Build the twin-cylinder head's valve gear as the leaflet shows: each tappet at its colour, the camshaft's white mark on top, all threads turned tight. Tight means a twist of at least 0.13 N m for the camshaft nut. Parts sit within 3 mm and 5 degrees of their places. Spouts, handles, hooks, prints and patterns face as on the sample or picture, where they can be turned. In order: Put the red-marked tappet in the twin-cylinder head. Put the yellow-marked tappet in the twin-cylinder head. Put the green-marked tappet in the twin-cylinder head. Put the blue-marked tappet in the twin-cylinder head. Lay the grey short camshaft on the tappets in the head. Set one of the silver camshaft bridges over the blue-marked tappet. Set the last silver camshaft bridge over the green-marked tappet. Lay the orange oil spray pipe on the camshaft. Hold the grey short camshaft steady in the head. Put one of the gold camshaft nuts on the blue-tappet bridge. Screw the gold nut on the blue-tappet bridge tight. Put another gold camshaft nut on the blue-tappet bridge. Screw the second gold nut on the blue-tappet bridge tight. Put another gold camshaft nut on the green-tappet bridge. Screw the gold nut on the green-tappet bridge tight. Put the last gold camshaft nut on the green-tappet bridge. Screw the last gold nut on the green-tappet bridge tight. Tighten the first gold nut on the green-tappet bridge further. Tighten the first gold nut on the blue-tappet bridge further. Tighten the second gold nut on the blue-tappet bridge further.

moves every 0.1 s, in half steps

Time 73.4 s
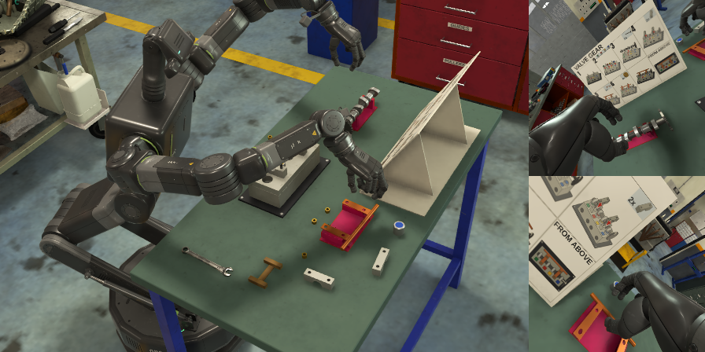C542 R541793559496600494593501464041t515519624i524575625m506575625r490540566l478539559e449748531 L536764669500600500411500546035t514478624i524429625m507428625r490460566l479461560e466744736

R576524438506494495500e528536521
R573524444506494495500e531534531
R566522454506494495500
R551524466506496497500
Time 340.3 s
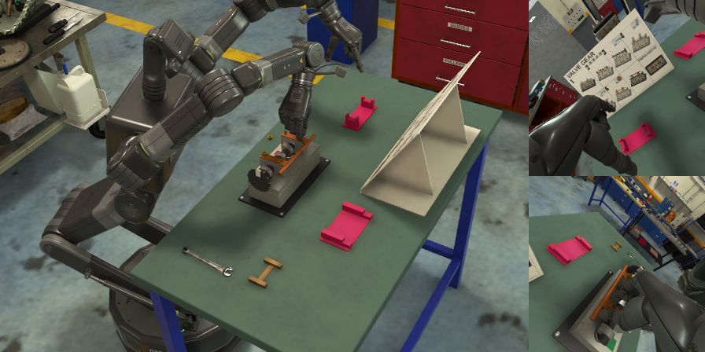C542 R500782610500600500460500408002t515534624i516559626m507544567r490542559l478541554e450725585 L536764669500600500418500558070t515512623i516398625m506457574r490460566l479461559e466744736

Ri500497499
hold
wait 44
Rt500502499i500498499 L492500497500496500500t499489502i499506501
Rt500499500i500499500 L484506495500490500500t499483502i499511501
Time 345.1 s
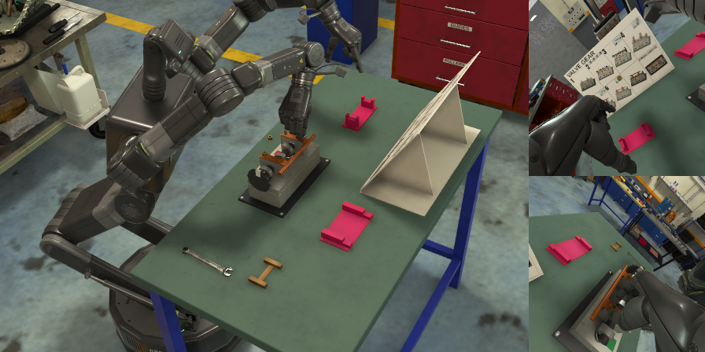C542 R500782610500600500460500408003t515534624i516559625m507544567r490542560l478541554e450725585 L535765669500600500417500556062t515507624i515402626m506457574r490460566l479461559e466744736

R496496498i500501500 L471514491500482500500t500484501i500511500
R496494500t500499500i500502500e497498510 L459520488500476500500t500489500
R496486500t500498500i500503500e493492515 L451528486500468500500t500490500i500507499
R496480496t500497500i499503500e491490511 L445532483500464500500t500487500i500511500
